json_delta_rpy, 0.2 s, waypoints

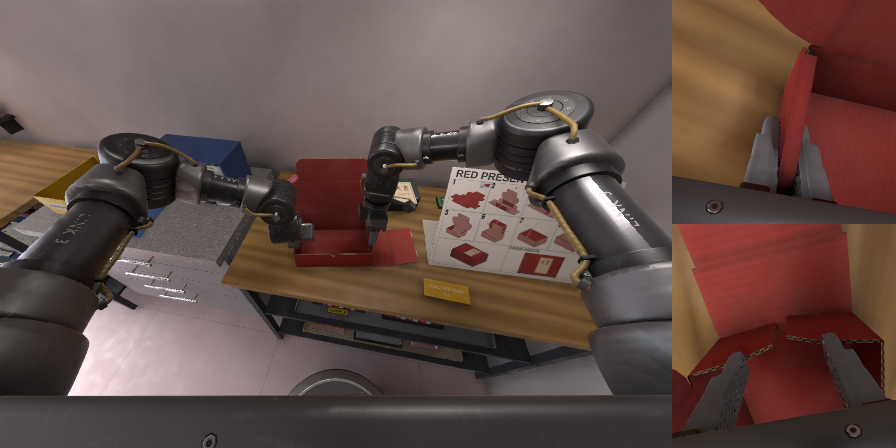R 550 -108 83, 1 1 -100, -100 -2 -1, 60. L 576 120 34, 54 1 -84, 1 -100 0, 10. Base. Head 0 50. Camera 123 0 627, 65 0 -76, 0 -100 0

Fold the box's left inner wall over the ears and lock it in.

{"right": {"position": {"x": 0.5, "y": 0.1, "z": -5.9}, "rotation": {"roll": 0.0, "pitch": 0.3, "yaw": 0.0}}, "left": {"position": {"x": 0.9, "y": 0.0, "z": -11.4}, "rotation": {"roll": 0.0, "pitch": -1.2, "yaw": -0.2}, "grip": 0.08}}
